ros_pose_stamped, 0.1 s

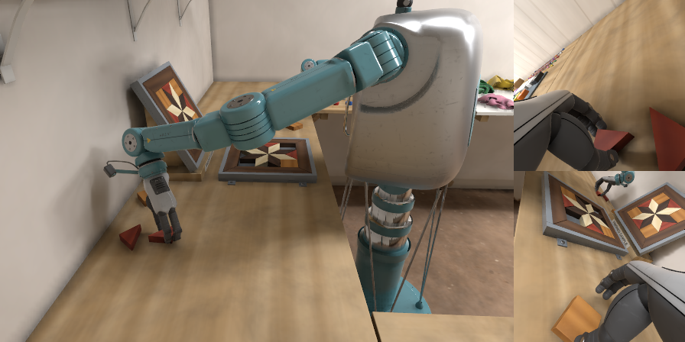R 497 -249 46, 0 0 -100, 27 96 0, 68, tips 15 5 124, 21 88 125, 4 88 125. L 399 585 21, 0 0 -100, 94 -34 0, 32, tips 15 -23 124, 21 -70 125, 4 -70 126. Base. Camera -129 998 519, 48 -74 -47, -84 -54 0
right_pose: {position: {x: 0.4975, y: -0.2486, z: 0.0455}, orientation: {x: -0.138, y: -0.990, z: 0.001, w: 0.001}}
right_gripper: {position: 0.0680}
right_thumb: {thumb_x: 0.0148, thumb_y: 0.0051, thumb_z: 0.1244}
right_index: {index_x: 0.0215, index_y: 0.0877, index_z: 0.1252}
right_middle: {middle_x: 0.0036, middle_y: 0.0885, middle_z: 0.1254}
left_pose: {position: {x: 0.3989, y: 0.5852, z: 0.0211}, orientation: {x: 0.817, y: 0.577, z: 0.000, w: 0.000}}
left_gripper: {position: 0.0323}
left_thumb: {thumb_x: 0.0153, thumb_y: -0.0229, thumb_z: 0.1242}
left_index: {index_x: 0.0209, index_y: -0.0701, index_z: 0.1253}
left_middle: {middle_x: 0.0041, middle_y: -0.0704, middle_z: 0.1255}
base: {forward: 0.0000, left: 0.0000, turn_left: 0.000}

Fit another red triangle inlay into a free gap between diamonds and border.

right_pose: {position: {x: 0.4975, y: -0.2487, z: 0.0455}, orientation: {x: -0.138, y: -0.990, z: 0.001, w: 0.001}}
right_gripper: {position: 0.0683}
right_thumb: {thumb_x: 0.0148, thumb_y: 0.0049, thumb_z: 0.1244}
right_index: {index_x: 0.0214, index_y: 0.0879, index_z: 0.1251}
right_middle: {middle_x: 0.0036, middle_y: 0.0887, middle_z: 0.1254}
left_pose: {position: {x: 0.3989, y: 0.5852, z: 0.0214}, orientation: {x: 0.817, y: 0.577, z: 0.001, w: 0.000}}
left_gripper: {position: 0.0167}
left_thumb: {thumb_x: 0.0153, thumb_y: -0.0308, thumb_z: 0.1223}
left_index: {index_x: 0.0210, index_y: -0.0669, index_z: 0.1243}
left_middle: {middle_x: 0.0040, middle_y: -0.0693, middle_z: 0.1246}
base: {forward: 0.0001, left: -0.0001, turn_left: 0.000}
